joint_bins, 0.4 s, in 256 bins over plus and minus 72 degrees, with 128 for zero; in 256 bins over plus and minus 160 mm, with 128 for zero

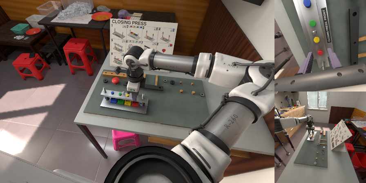R joints 41 102 -94 125 -82 80 -14, 611 142 903, 0 0 -100, 99 10 0, 42. Torso joints 629. Base. Camera 243 22 1414, 60 18 -78, 29 -96 0

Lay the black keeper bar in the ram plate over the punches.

123 125 128 107 128 132 112 98 128 128 128 128
